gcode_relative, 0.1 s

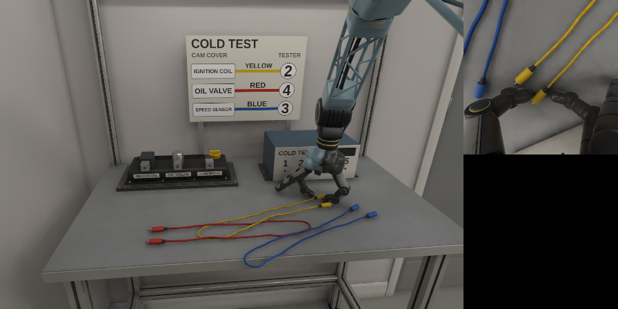R 706 -297 5, 2 0 -100, 89 45 2, 31, tips 0 -28 158, 30 125 157, 0 26 160, -30 125 157. Camera 162 384 498, 77 -50 -39, -54 -84 1

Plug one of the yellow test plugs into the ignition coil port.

G91 G1 X-0.1 Y-0.1 Z-0.6 A0.0 B0.0 C0.0 S29.8
M100 (thumb) 0.0 2.2 -0.1
M100 (middle) 0.0 -1.8 0.0
